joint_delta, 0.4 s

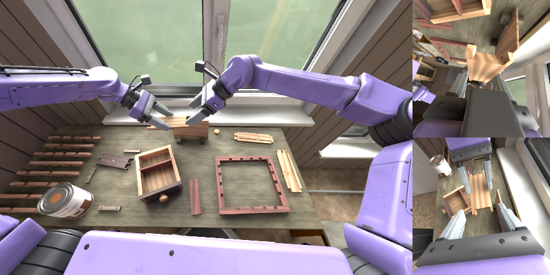R joints 116 29 76 96 124 57 -54, 482 74 253, -2 71 -71, 100 3 0, 75. L joints 158 40 14 109 20 -61 106, 479 169 213, 4 -70 -71, 100 5 0, 56. Torso joints 517. Base. Head 3 53. Camera 125 5 584, 61 3 -79, 6 -100 0

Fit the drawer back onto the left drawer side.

R493486500492499496499500 L500500500500500500500490 B500500500
